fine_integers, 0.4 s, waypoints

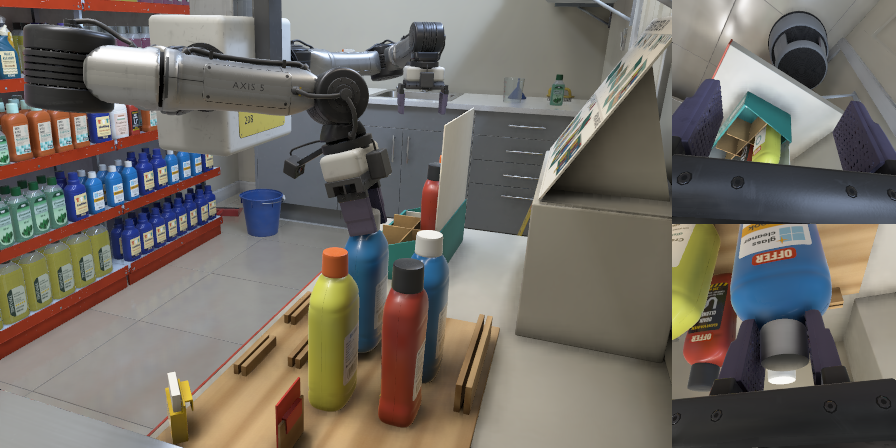R 478 -416 207, 29 0 -96, 0 100 0, 35. L 369 320 268, 0 0 -100, 91 42 0, 94. Camera 716 -1134 461, -35 88 -32, 93 37 2
47781,-41634,20698,-54,28470,-26,3536,36884,32023,26784,-16854,-26494,10,9400

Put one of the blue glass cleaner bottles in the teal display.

47444,-27604,26654,112,28443,-20,0,36949,32003,26794,-16857,-26501,7,9400
